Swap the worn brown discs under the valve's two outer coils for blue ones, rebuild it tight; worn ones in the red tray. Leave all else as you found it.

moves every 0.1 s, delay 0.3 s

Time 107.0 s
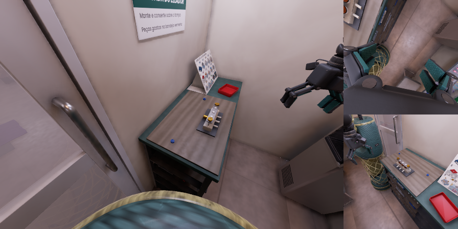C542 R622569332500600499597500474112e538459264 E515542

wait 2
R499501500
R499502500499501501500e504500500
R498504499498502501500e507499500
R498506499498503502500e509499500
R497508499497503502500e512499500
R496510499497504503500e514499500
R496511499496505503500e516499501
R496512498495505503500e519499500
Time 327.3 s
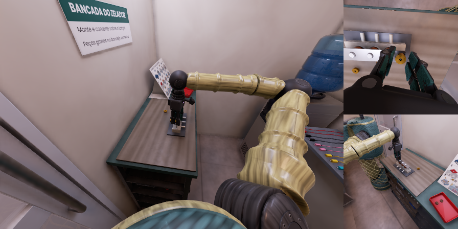C538 R507609373500600500461500408031e626559357 E466538

hold
R500500499500512500500
R500500499500525500500
R500500499500538500500e500502500
R500500499499547500500
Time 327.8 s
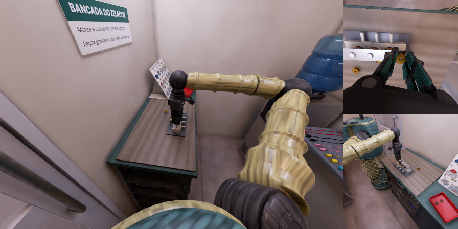C539 R507609373500600500459500409022e626559357 E466538

R500500499499551500500
R499500499500552500500
R499500499500552500500
R500500499499552500500e500500500
R500500499499553500500
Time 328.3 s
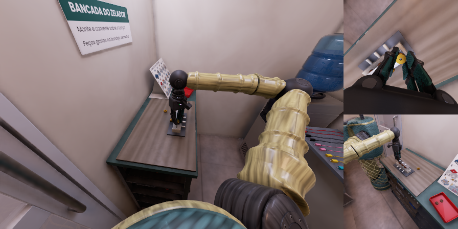C539 R507609373500600500406500465022e626559357 E466538

R500500499499553500500
R500500499500553500500
R500500499500553500500e499500500
R500500499499552500500
R500500499499552500500
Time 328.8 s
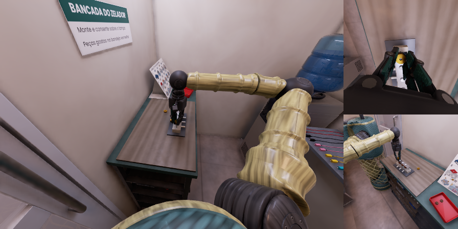C539 R507610373500600500419500558022e626558357 E466538

R499500499499553500500
R499500499499553500500
R499500499499552500500e500500500
R500500499499553500500
R500500499499553500500
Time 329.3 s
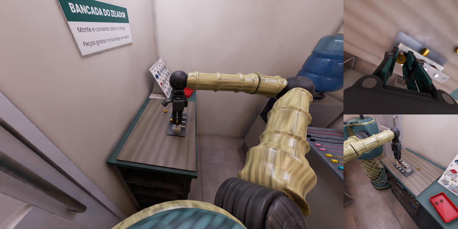C539 R507610373500600501503499600022e626557357 E466538

R499500499499553500500
R499500499499553500500e498499501
R499500499499553500500
R499500499499553500500
R500500499499552500500
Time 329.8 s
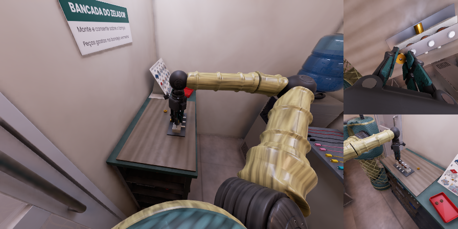C539 R507609373500600501584499554022e626555356 E466538

R500500499499553501500
R499500499499553501500e501501499
R499500499499553500500
R499500499500553500500
R499500499500552500500
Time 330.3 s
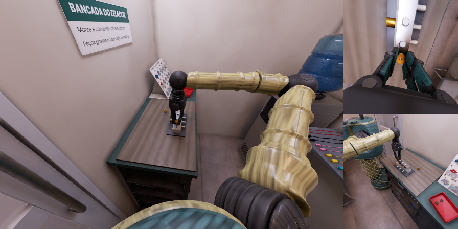C539 R507610373500600500591500459022e626554356 E466538

R499500499500545500500e501500500
R499500499500535500500
R499500499499521500500
R499500499499508500515
R499500499500502500500
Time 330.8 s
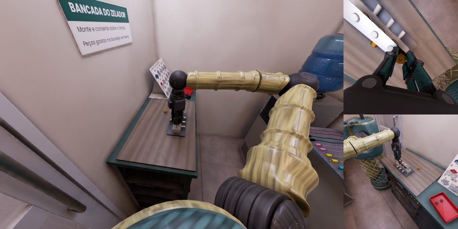C539 R507610373500600501525500403022e626553356 E466538

hold
R500499500
hold
hold
R499500500500487500500
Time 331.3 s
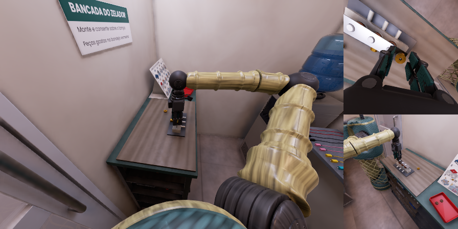C538 R507610373500600500512500401037e626553356 E466538

R499500500500473500500
R500500499500461500500
R500499499500454500500e501505501
R500499499500456500500
R500500500500465500500
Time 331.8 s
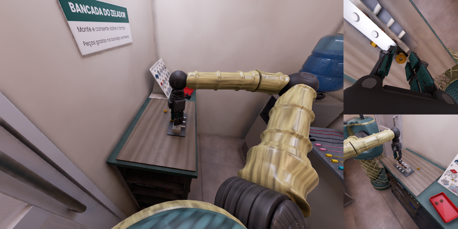C539 R507610373500600500537500407037e626553356 E466538

R500500500500478500500
hold
hold
R499500500500500500475
hold
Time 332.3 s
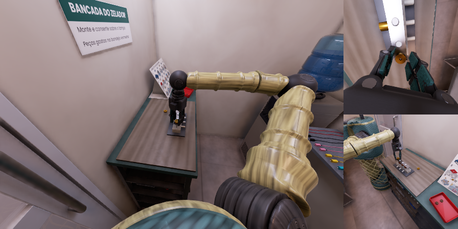C538 R507610373500600500584500446037e626554356 E466538

hold
hold
hold
hold
R499499499500513500500
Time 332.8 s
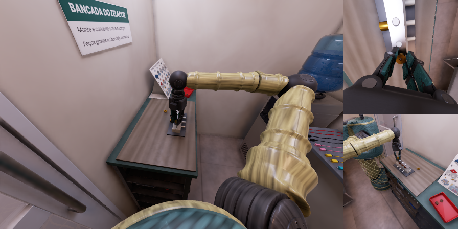C539 R507610373500600500584500446022e626554356 E466538

R499499499500527500500
R499500499500539500500
R500500499500546500500e499501500
R500500499500543500500
R500500499500535500500
R499499499500521500500
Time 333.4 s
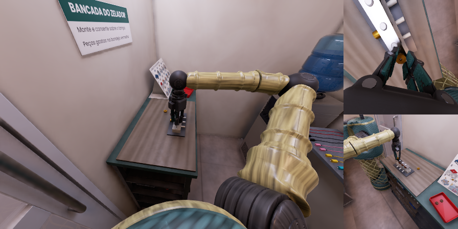C539 R507610373500600500553500415022e626553356 E466538

R499499499500508500500
hold
R499499499500500500500
R499499499500500500515
hold
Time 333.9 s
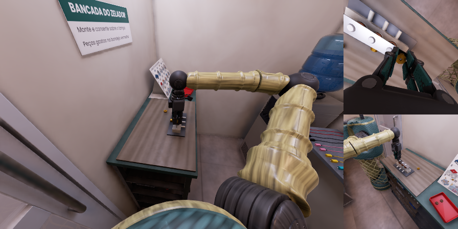C539 R507610373500600500512500401022e626553356 E466538

hold
R500500500
hold
R499493501500497500500
R498484504500492500511
R495484511500478500500
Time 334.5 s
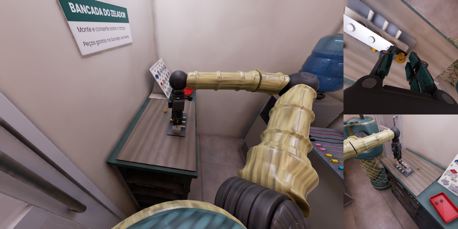C539 R507610373500600500512500401037e626553356 E466538

R492492519500462500500
R490498524500454500500e488496509
R490499525501452500500e488498509
R491500524501453500500e487498509
R491500523501453500500e488497508
